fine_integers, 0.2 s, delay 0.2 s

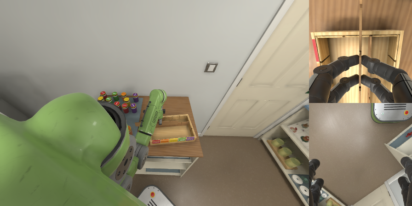R 379 -370 1065, 0 0 -100, 0 100 0, 126, tips 18 -74 147, 18 74 147, -18 74 147, -18 -74 147. L 434 337 991, 0 0 -100, 71 70 0, 0, tips 18 6 145, 18 -7 146, -18 -7 146, -18 6 145. Base. Head 42 47. Camera 91 53 1670, 51 46 -73, 67 -74 0
37884,-37012,106518,0,-31395,0,12610,1845,-7383,14668,1842,7365,14673,-1842,7365,14673,-1842,-7365,14673,43390,33712,99149,-12080,-28940,-16,0,1846,563,14527,1842,-711,14562,-1842,-658,14568,-1842,614,14544,0,0,0,7326,8216

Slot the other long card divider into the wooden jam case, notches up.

37912,-37035,106499,0,-31405,-14,12610,1845,-7381,14668,1842,7362,14675,-1842,7362,14675,-1842,-7362,14675,47794,25223,98475,-11634,-29203,7,55,1845,-1370,13406,1842,2165,12760,-1842,2266,12735,-1842,-2186,12755,-9,10,-1,7304,8213
